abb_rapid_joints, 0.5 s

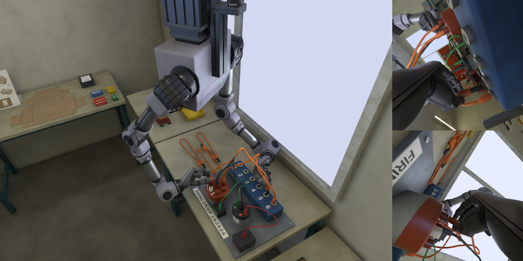R joints -45 3 69 -57 83 -62, 109 -110 962, 92 39 0, -38 91 12, 8, tips 13 41 124, 22 64 125, 5 64 126, -12 43 55, -28 40 51. L joints -7 -3 63 -92 79 -26, 362 -10 973, 70 -70 -14, 70 71 -5, 9, tips 14 -33 124, 21 -58 126, 5 -57 126, -12 -43 56, -28 -40 51. Torso joints 759. Base. Camera 558 -833 1983, -44 63 -64, 84 53 -6
T_ROB_R: MoveAbsJ [-44.7,3.5,69.2,-57.3,82.7,-62.3], vmax, fine, tool0;
T_ROB_R: g_MoveTo 7.7;
T_ROB_R: Set_thumb [13.2,41.1,124.4];
T_ROB_R: Set_index [22.0,63.9,125.5];
T_ROB_R: Set_middle [5.0,63.7,125.7];
T_ROB_R: Set_ring [-11.8,43.2,55.3];
T_ROB_R: Set_little [-27.8,40.2,50.5];
T_ROB_L: MoveAbsJ [-7.3,-2.7,63.5,-92.2,79.4,-26.4], vmax, fine, tool0;
T_ROB_L: g_MoveTo 9.2;
T_ROB_L: Set_thumb [14.0,-33.2,124.3];
T_ROB_L: Set_index [21.4,-57.9,125.6];
T_ROB_L: Set_middle [5.0,-56.9,125.5];
T_ROB_L: Set_ring [-11.8,-43.0,55.5];
T_ROB_L: Set_little [-27.7,-40.0,51.0];
Set_torso [758.7];
Set_base [0.0,0.0,0.0];

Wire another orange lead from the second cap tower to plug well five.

T_ROB_R: MoveAbsJ [-43.9,3.5,67.4,-57.2,83.2,-63.1], vmax, fine, tool0;
T_ROB_R: g_MoveTo 0.0;
T_ROB_R: Set_thumb [22.1,84.1,97.4];
T_ROB_R: Set_index [20.0,39.9,115.5];
T_ROB_R: Set_middle [5.0,41.7,113.7];
T_ROB_R: Set_ring [-11.6,42.4,55.8];
T_ROB_R: Set_little [-27.3,39.5,51.1];
T_ROB_L: MoveAbsJ [-7.3,-2.7,63.6,-92.2,79.4,-26.3], vmax, fine, tool0;
T_ROB_L: g_MoveTo 0.0;
T_ROB_L: Set_thumb [16.4,-50.0,119.1];
T_ROB_L: Set_index [20.4,-48.5,122.7];
T_ROB_L: Set_middle [5.0,-48.1,121.4];
T_ROB_L: Set_ring [-11.6,-42.2,56.2];
T_ROB_L: Set_little [-27.5,-40.1,50.9];
Set_base [-0.1,0.0,0.0];
